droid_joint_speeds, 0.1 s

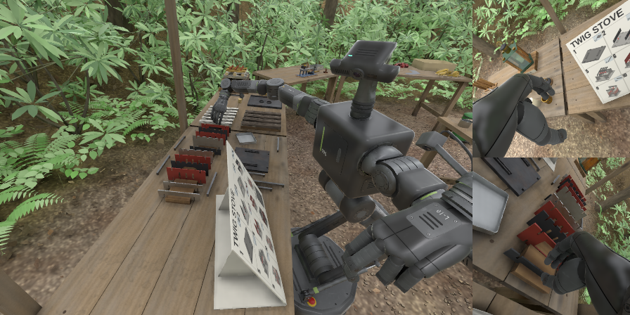R joints 109 76 -115 43 143 -85 -113, 444 -621 74, 21 -2 -98, 33 94 5, 14, tips 15 31 124, 21 60 126, 4 61 125, -12 62 122, -28 64 109. L joints -3 86 66 113 95 -108 20, 320 456 323, 0 0 -100, -100 0 0, 65, tips 15 -7 124, 24 -87 125, 7 -87 125, -10 -40 66, -21 -39 60. Torso joints 209. Base. Camera 577 596 644, -16 -81 -56, -98 18 4

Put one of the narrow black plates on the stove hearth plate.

[-0.35, -0.06, 0.05, -0.07, 0.20, 0.15, -0.19, 0.94, 0.000, 0.010, 0.000, 0.000, -0.015, 0.001, 0.000, -0.012, 0.000, 0.000, -0.012, 0.000, -0.008, -0.013, 0.000, 0.00, 0.00, 0.00, 0.00, 0.00, 0.00, 0.00, 0.32, 0.000, 0.000, 0.000, 0.000, 0.000, 0.000, 0.000, 0.000, 0.000, 0.000, 0.000, 0.000, 0.000, 0.000, 0.000, 0.000, 0.000, 0.000, 0.00]
